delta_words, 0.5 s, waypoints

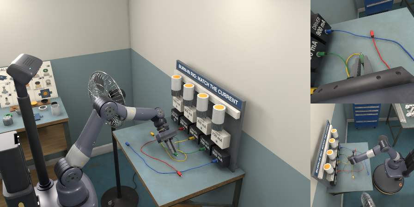R 96 971 1258, 42 71 -57, -81 0 -59, 12. Base. Camera 1901, 0 47 88, 100 1 0

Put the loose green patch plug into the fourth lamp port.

R right 49 up 72 near 34 ccw 33 close 12 B500500500
